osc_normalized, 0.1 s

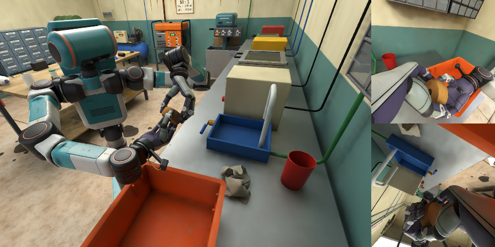R 477 256 284, -45 69 57, -53 31 -79, 61, tips 14 10 122, 21 86 123, 3 86 123, -13 82 120, -28 82 106. L 473 255 294, 28 -65 -71, -85 -51 14, 61, tips 16 -6 123, 21 -82 123, 4 -83 123, -13 -77 119, -28 -76 107. Camera 958 120 596, -78 29 -56, 37 93 -4

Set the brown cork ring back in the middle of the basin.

[0.000, 0.000, 0.000, 0.000, 0.000, 0.000, -0.02, 0.000, -0.063, 0.006, 0.006, 0.031, 0.000, -0.006, 0.031, 0.000, 0.000, 0.012, 0.000, 0.000, 0.000, 0.000, 0.003, 0.000, -0.001, 0.000, 0.000, 0.000, 0.00, 0.000, 0.000, 0.000, 0.000, 0.000, 0.000, 0.000, 0.000, 0.000, 0.000, 0.000, 0.000, 0.000, 0.000, 0.000]
